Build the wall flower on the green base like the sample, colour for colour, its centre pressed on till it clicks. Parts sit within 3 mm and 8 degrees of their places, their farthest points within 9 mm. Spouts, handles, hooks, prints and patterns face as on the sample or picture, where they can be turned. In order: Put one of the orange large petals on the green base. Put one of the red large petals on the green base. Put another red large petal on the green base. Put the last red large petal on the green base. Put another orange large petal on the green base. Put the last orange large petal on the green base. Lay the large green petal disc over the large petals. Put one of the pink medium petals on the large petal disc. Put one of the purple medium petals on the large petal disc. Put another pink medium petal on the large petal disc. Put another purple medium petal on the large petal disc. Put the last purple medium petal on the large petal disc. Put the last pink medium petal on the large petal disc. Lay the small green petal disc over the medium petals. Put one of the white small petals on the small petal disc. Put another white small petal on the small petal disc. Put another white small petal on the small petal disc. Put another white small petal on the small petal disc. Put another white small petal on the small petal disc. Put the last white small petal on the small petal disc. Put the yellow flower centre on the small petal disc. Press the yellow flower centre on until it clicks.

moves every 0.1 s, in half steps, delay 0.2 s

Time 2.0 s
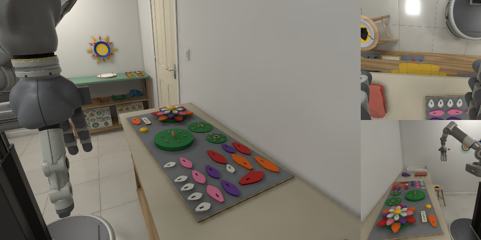C524 R447560329500600500462500592152t500408676i530590678m500590678r470590678e414471420

hold
Ri500503499r500503499
Ri500513494r500513494
Ri500520490r500520490
Ri500528483r500528483
Ri500521485r500521485
Ri500511491r500511491
Ri500505496r500505496
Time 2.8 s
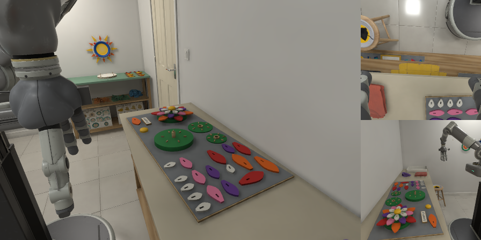C524 R447560329500600500462500592152t500407676i530619662m500590678r470619662e414471420

hold
hold
Ri500505496r500505496 B500500496
Ri500504496r500504496 B500500487
Ri500502498r500502498 B500500474
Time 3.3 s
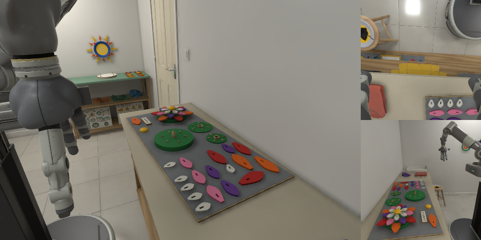C524 R446560328500600500463500593152t500407676i530623659m500590678r470623659e414471420

R498500498i500501499r500501499 B500500461
B500500450
R498500498 B500500442
R498500498 B500500435
B500500429
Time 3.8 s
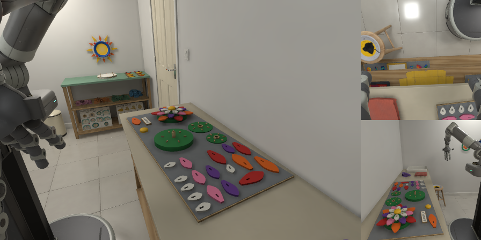C524 R428560311500600500477500597152t500407676i530625657m500590678r470625657e411472406

B500500426
R498500500 B500500426
B500500427
B500500431
B500500437
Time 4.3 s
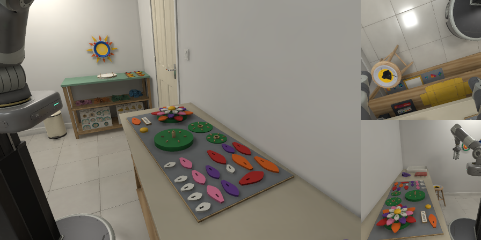C524 R391560287500600500505500600152t500407676i530625657m500590678r470625657e400472383

B500500446
R503498501 B500500456
B500500467
R503500501 B500500479
R503500501 B501500491
